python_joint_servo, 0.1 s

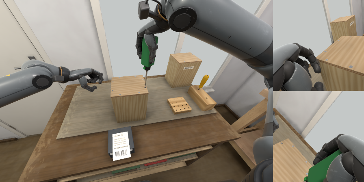R joints 81 71 -38 127 85 -91 58, 495 -94 409, 3 2 -100, 96 29 3, 34, tips 3 19 122, 25 66 123, 6 73 124, -15 76 121. L joints 48 88 -41 127 101 -35 22, 537 126 254, -2 -46 -89, -81 52 -25, 8, tips 17 -30 107, 25 -64 109, 6 -44 75, -13 -40 66. Torso joints 635. Base. Head -8 43. Camera 129 -11 575, 73 -10 -68, -14 -99 0
right.servo_j([1.410, 1.236, -0.670, 2.225, 1.480, -1.588, 1.017])
right.gripper.move(0.034)
right.move_thumb(0.003, 0.019, 0.122)
right.move_index(0.025, 0.066, 0.123)
right.move_middle(0.006, 0.073, 0.124)
right.move_ring(-0.015, 0.076, 0.121)
left.servo_j([0.846, 1.533, -0.718, 2.220, 1.762, -0.615, 0.382])
left.gripper.move(0.008)
left.move_thumb(0.017, -0.030, 0.107)
left.move_index(0.025, -0.064, 0.109)
left.move_middle(0.006, -0.044, 0.075)
left.move_ring(-0.013, -0.040, 0.066)
torso.move(0.635)
base.move(0.000, 0.000, 0.000)
head.move(-0.137, 0.749)

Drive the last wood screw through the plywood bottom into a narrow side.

right.servo_j([1.386, 1.236, -0.684, 2.232, 1.470, -1.572, 1.023])
right.gripper.move(0.019)
right.move_thumb(0.020, 0.068, 0.101)
right.move_index(0.023, 0.045, 0.115)
right.move_middle(0.006, 0.059, 0.120)
right.move_ring(-0.014, 0.069, 0.120)
left.servo_j([0.852, 1.522, -0.722, 2.209, 1.761, -0.623, 0.380])
left.move_thumb(0.017, -0.029, 0.108)
left.move_index(0.026, -0.064, 0.109)
left.move_middle(0.006, -0.043, 0.074)
torso.move(0.634)
